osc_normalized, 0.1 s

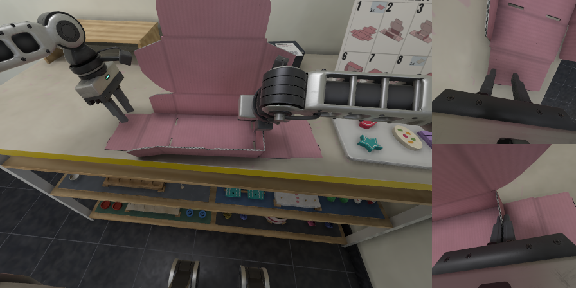R 485 -69 45, 62 2 -78, 3 -100 0, 2. L 480 296 37, 1 -21 -98, -100 -5 0, 34. Base. Head 5 50. Camera 116 7 362, 64 6 -77, 9 -100 0

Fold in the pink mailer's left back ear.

[0.000, 0.000, 0.000, 0.000, 0.000, 0.000, 1.00, 0.069, -0.009, 0.012, -0.066, -0.004, 0.005, 0.56, 0.000, 0.000, 0.000, 0.000, 0.000]
